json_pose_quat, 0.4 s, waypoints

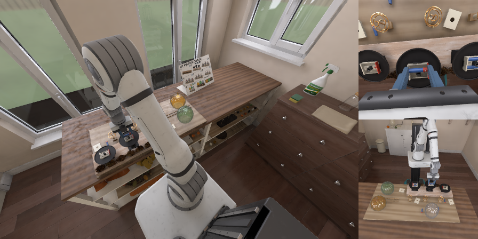R 519 75 163, 1 0 -100, -14 -99 0, 43. Base. Head -40 49. Camera -17 100 791, 50 -42 -76, -64 -77 0
{"arm": {"position": [0.519, 0.075, 0.163], "rotation": [0.001, -0.997, 0.071, -0.005], "gripper": 0.043}, "base": [0.000, 0.000, 0.000], "head": [-0.698, 0.856]}

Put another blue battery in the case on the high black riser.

{"arm": {"position": [0.519, 0.076, 0.157], "gripper": 0.032}}
